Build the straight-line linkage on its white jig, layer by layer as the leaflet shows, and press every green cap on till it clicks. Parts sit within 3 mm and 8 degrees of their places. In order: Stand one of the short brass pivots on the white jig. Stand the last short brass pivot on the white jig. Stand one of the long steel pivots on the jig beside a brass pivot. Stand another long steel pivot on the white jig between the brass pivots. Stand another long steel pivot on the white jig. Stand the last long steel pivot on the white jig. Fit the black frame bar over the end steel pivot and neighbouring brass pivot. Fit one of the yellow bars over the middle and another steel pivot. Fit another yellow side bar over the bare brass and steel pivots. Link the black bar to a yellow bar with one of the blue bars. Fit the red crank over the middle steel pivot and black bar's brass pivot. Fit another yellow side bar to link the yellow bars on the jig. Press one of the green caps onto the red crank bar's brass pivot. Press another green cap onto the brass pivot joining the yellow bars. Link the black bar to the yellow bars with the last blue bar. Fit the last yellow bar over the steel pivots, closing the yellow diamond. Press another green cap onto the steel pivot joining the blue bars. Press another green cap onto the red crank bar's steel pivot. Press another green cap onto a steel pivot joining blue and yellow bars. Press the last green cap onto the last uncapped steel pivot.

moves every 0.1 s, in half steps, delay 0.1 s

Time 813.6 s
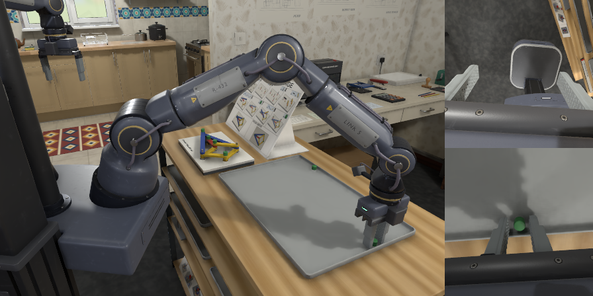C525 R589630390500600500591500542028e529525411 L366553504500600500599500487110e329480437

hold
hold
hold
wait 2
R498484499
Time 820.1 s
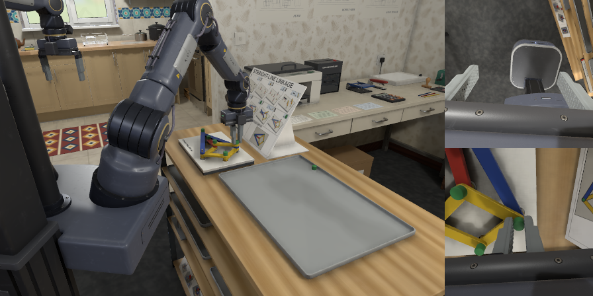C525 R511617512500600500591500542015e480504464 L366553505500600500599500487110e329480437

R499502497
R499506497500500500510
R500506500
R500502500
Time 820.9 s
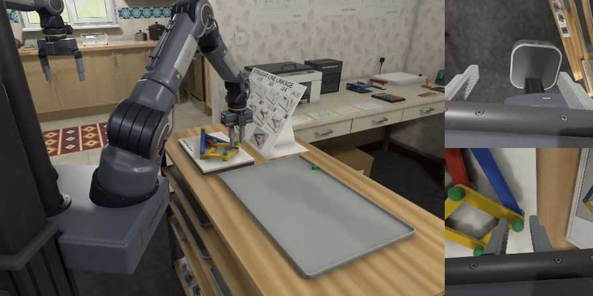C525 R511618512499600500591501542029e480505465 L366553505500600500599500487110e329480437

R521466489500518500500
R542472480500530500500
R556482472500536500500
R563490471500538500500
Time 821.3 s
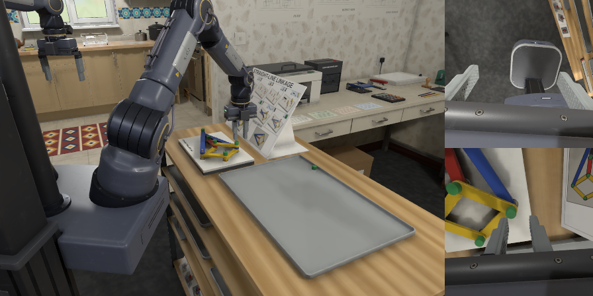C525 R517611509499600500597501526029e482502461 L366553505500600500599500487110e329480437

R561494470500538500500
R563496471501538498500
R563498471500538500500
R561500470500538500500e519518505
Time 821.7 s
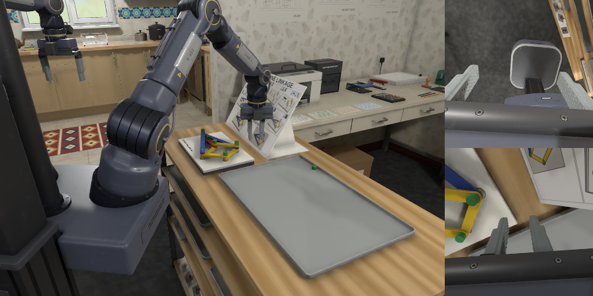C525 R529610504500600500600500500029e486504460 L366553505500600500599500487110e329480437

R561500470500538500500
R561498470500538500500
R560498472501538498500
R563498471501538498500
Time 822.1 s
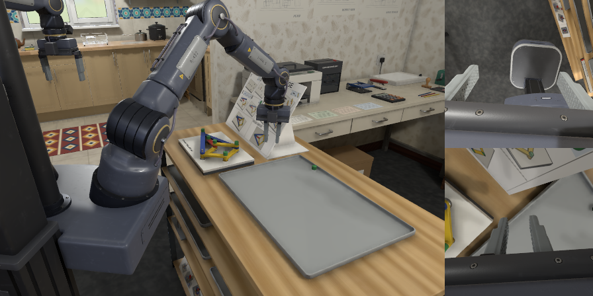C525 R543610498499600500596501471029e491507460 L366553505500600500599500487110e329480437

R561500470500538500500
R561500470500538500500
R563500471500538500500
R563500471500538500500
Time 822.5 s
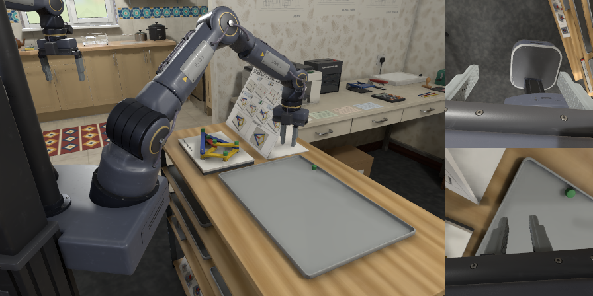C525 R559611492500600500581500442029e499514460 L366553505500600500599500487110e329480437

R561508470500540500500
R558514473501540498500
R552528475501538498500
R543538478500536500500
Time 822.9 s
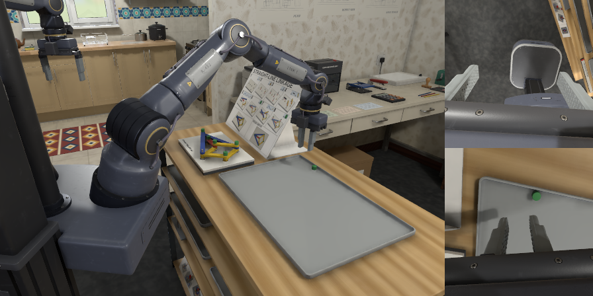C525 R573613486500600500560500420029e507523459 L366553505500600500599500487110e329480437

R525540484500530500500
R512534492501522498500
R503522497501512498500
R501512498500506500500
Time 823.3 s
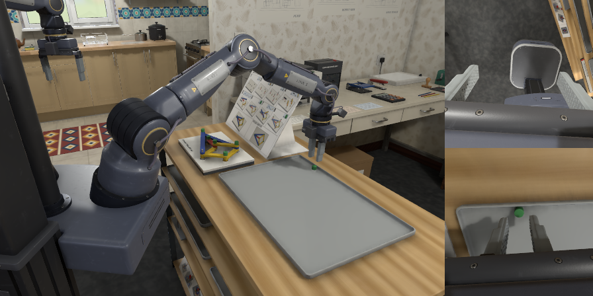C525 R578622483499600500543500410029e511530460 L366553505500600500599500487110e329480437

hold
R498498499
R496498499501500498500
hold
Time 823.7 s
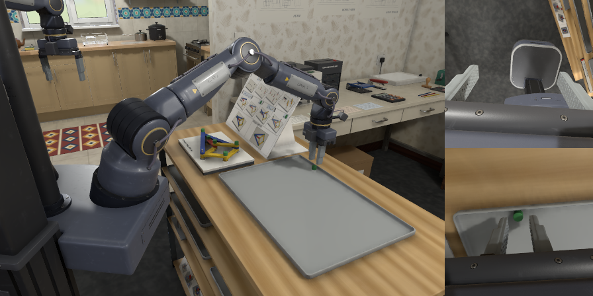C525 R578623483499600500542500409029e511531460 L366553505500600500599500487110e329480437

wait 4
R498496499
hold
hold
hold
R493506497
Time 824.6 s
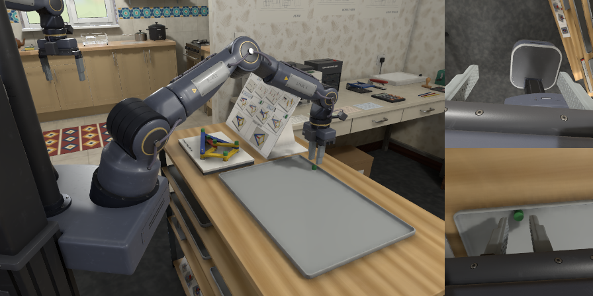C525 R578623483500600500542500409029e511531460 L366553505500600500599500487110e329480437

R489514496
R491522496
R496526499e500520511
R499524497
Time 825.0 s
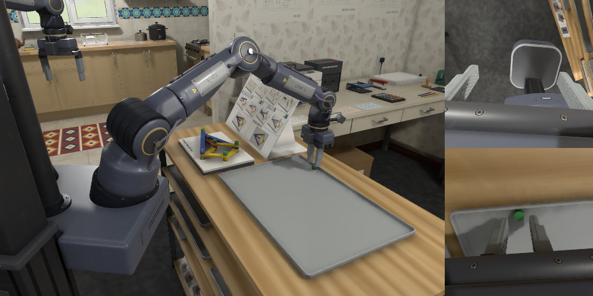C525 R577626483500600500542500409029e511531460 L366553505500600500599500487110e329480437

R499514497
R499506497
hold
hold
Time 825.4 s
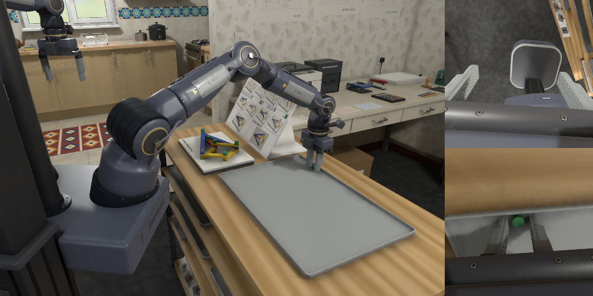C525 R577630483500600500542500409029e511534461 L366553505500600500599500487110e329480437

R498496499500500500471
hold
hold
hold
hold
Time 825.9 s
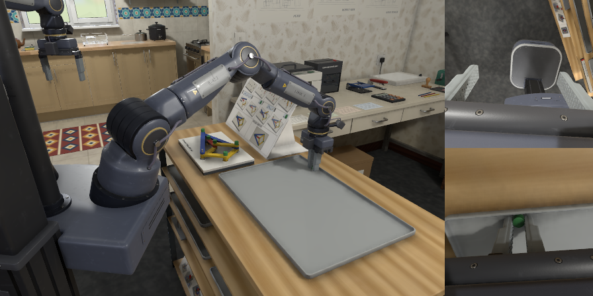C525 R577630483500600500542500409015e511534461 L366553505500600500599500487110e329480437

hold
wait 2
R498484499
R496464499
R483436500
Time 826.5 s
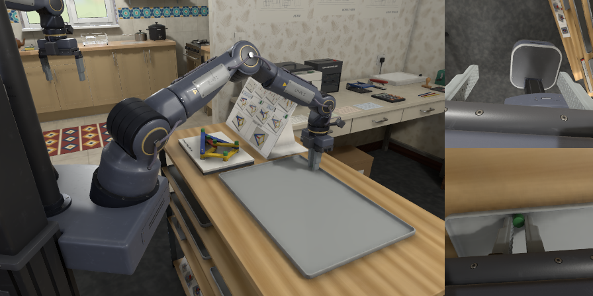C525 R577628483500600500542500409015e511533461 L366553505500600500599500487110e329480437

R467418502
R441422507
R417440511
R400462515
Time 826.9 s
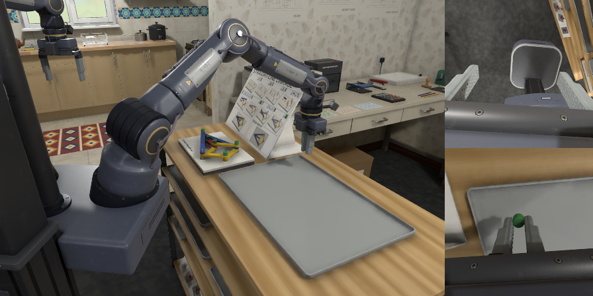C525 R567613484500600501542501409015e504520460 L366553504500600500599500487110e329480437

R391478516
R389490515e429450507
R390496513
R392498514
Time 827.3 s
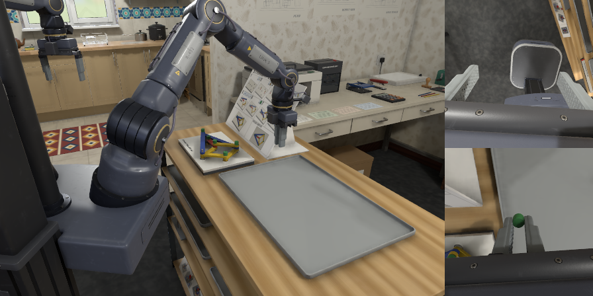C525 R544609488500600500542500409015e488505460 L366553505500600500599500487110e329480437

R391498516
R388498517
R391498516
R392498514
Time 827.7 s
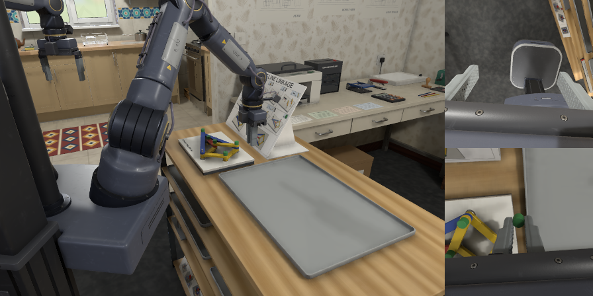C525 R520609491500600500542500409015e474497459 L366553505500600500599500487110e329480437

R391498516e432484497
R391498516
R394500515
R401502513
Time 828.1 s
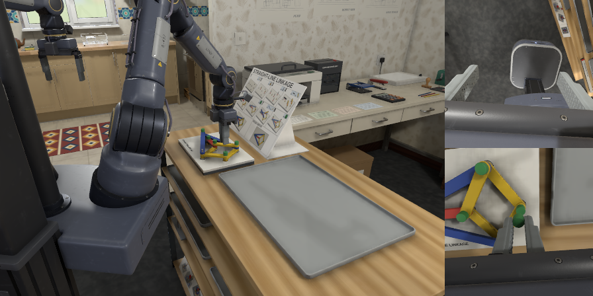C525 R496609495500600500542500409015e460493457 L366553505500600500599500487110e329480437

R416504512
R439506509
R457510505
R480510501
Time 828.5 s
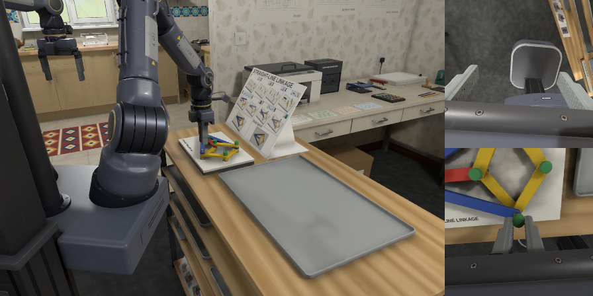C525 R480610497500600500542500409015e449492456 L366553505500600500599500487110e329480437

R494508500
hold
hold
hold
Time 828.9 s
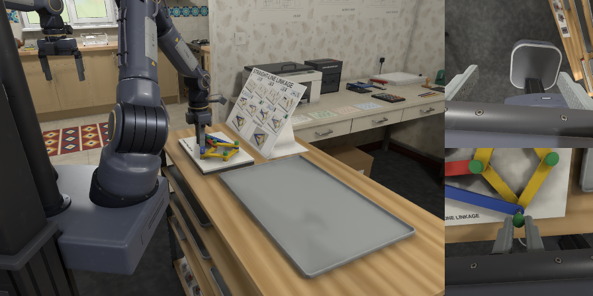C525 R478612497500600500542500409015e448492457 L366553505500600500599500487110e329480437

hold
hold
R503500499
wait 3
R499504497
R497512497
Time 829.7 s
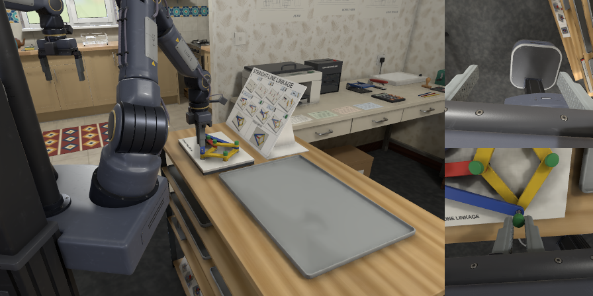C525 R478612497500600500542500409015e448493458 L366553505500600500599500487110e329480437

R499518497
R501518498
R501518498
R499518497
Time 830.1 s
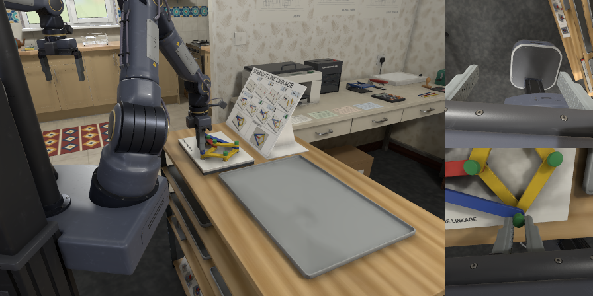C525 R478616497500600500542500409015e449495460 L366553505500600500599500487110e329480437

R501518498
R501514498
hold
R501512498
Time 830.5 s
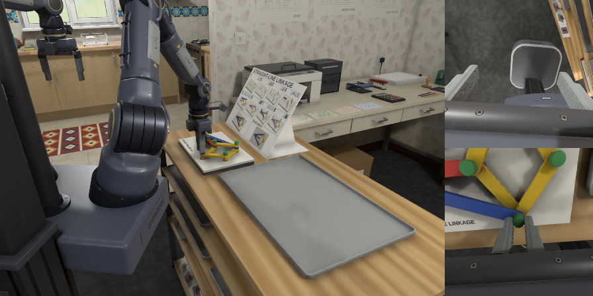C525 R478618497500600500542500409015e450496462 L366553504500600500599500487110e329480437

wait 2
R501502498
R501492498
hold
R499492497
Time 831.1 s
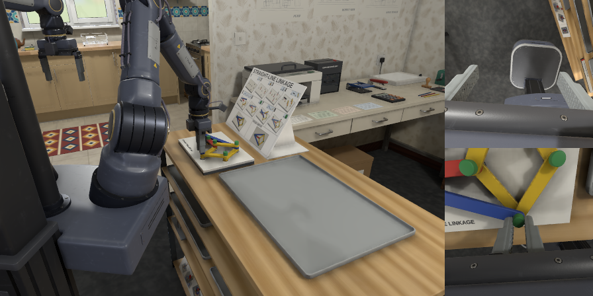C525 R478618497500600500542500409015e449495461 L366554505500600500599500487110e330480437

hold
hold
hold
R501504498
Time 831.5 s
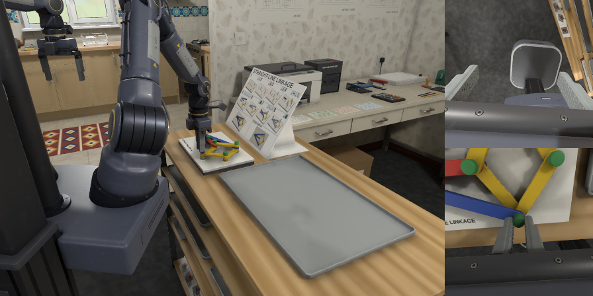C525 R478617497500600500542500409015e449495461 L366553505500600500599500487110e329480437

R501508498500500500510
hold
hold
hold
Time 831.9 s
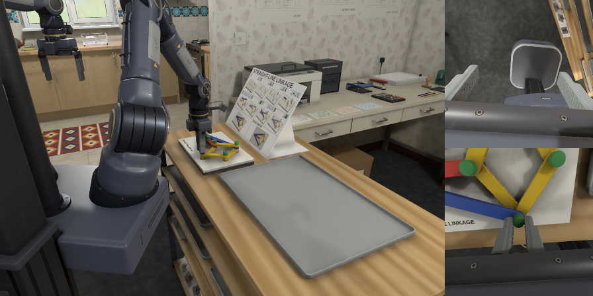C525 R478618497500600500542500409015e450495461 L366553505500600500599500487110e329480437

hold
hold
R501498498
R501484498
R500464500500500500540
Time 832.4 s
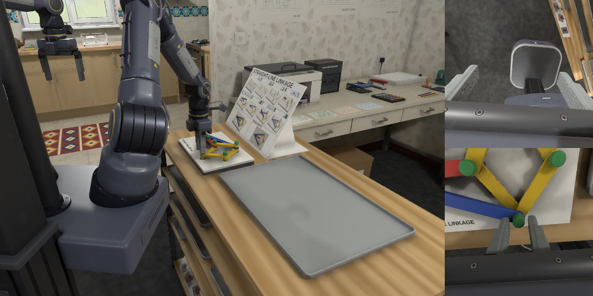C525 R478618497500600500542500409025e449495461 L366553505500600500599500487110e329480437

R500434500500500500540e480472462
R500408500500500500540e478462446
R499394502500500500540e483460440
R502396507500500500540
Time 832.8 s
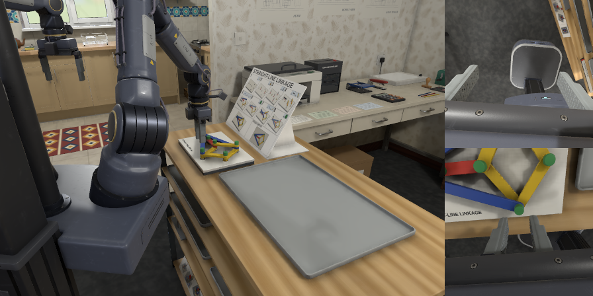C525 R478602497500600500542500409043e446487450 L366553505500600500599500487110e329480437

R502406518500502500540
R503428527500502500540
R502460533498500499540
R502488533
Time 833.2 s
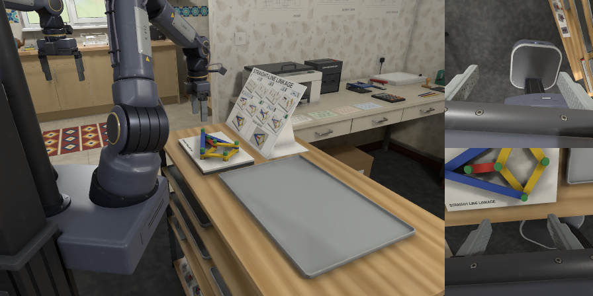C525 R478585501499600500541501409085e445484444 L366553504500600500599500487110e329480437

R501500524500500500500
R501498513
hold
hold
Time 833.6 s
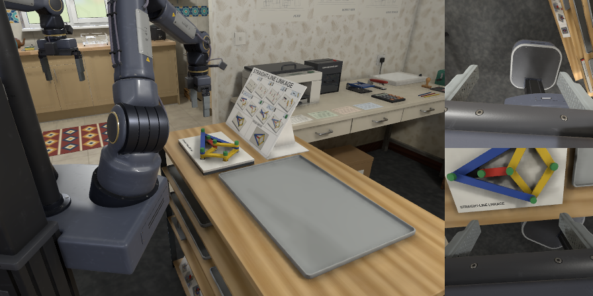C525 R478583507500600500541500409110e445486447 L366553505500600500599500487110e329480437

hold
hold
hold
hold
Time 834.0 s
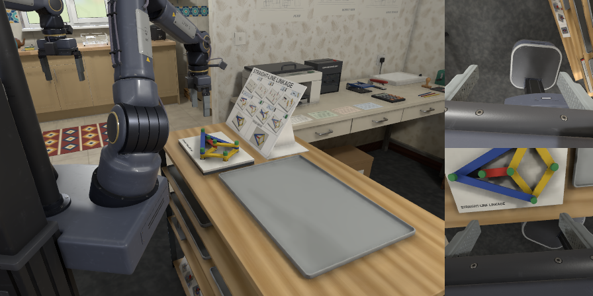C525 R478583507500600500541500409110e445486447 L366553505500600500599500487110e329480437

hold
hold
hold
hold
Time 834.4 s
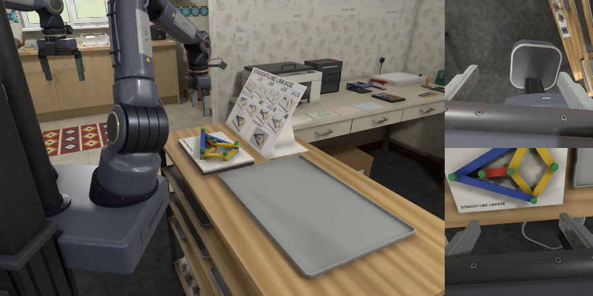C525 R478583507500600500541500409110e445486447 L366553505500600500599500487110e329480437

done
